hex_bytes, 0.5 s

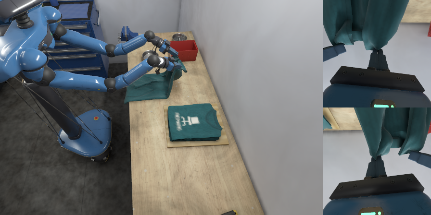R 142 836 953, 77 50 40, -46 0 89, 4. L 126 836 1079, 85 50 -19, 22 0 97, 3. Base. Camera 1991, 2 81 58, 100 -3 0

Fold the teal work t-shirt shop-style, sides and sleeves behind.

7EE8B163C800800800FFF7F779262A800800800FFF800800800
